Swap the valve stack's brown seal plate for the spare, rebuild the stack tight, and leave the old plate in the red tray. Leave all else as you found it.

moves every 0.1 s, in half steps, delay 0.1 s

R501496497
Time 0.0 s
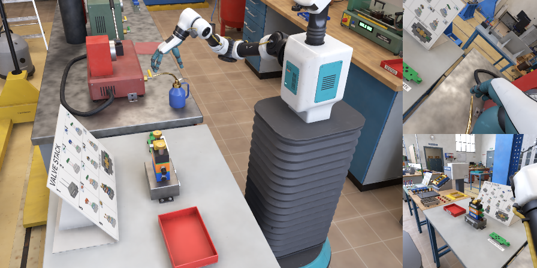C535 R469664608500600500406500466096t515488623i521606624m504606625r487607622l472604602e539664660

R501490497
R501476497e502484499
R503456497e501474491
R503438497501500502500e498464484
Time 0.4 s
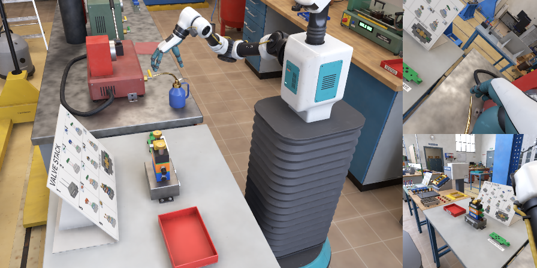C535 R469660608500600500406500465096t515488623i521606624m504606625r487607622l472604602e538662659

R503434497e491466476
R500440496e491466478
R500442496e495462481
R499448498e499460487
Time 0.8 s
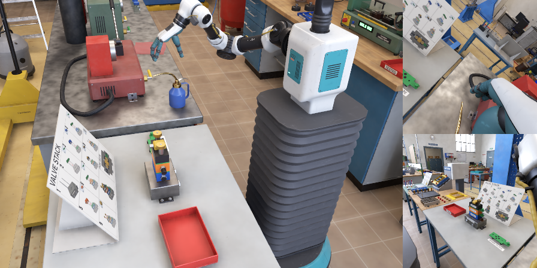C535 R470649608500600500406500465096t515488623i521606624m504606625r487607622l472604602e537656654

R501454497e501460491
R501468497e508464499
Re512476504
hold
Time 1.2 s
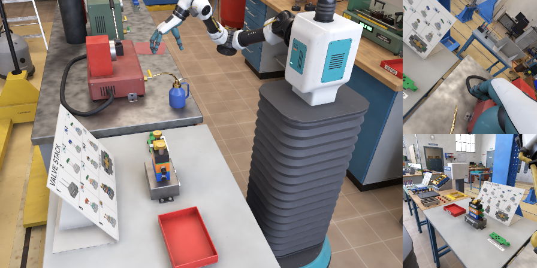C535 R469642608500600500406500466096t515488623i521606624m504606625r487607622l472604602e537650652

hold
R500496496500500500500
hold
hold
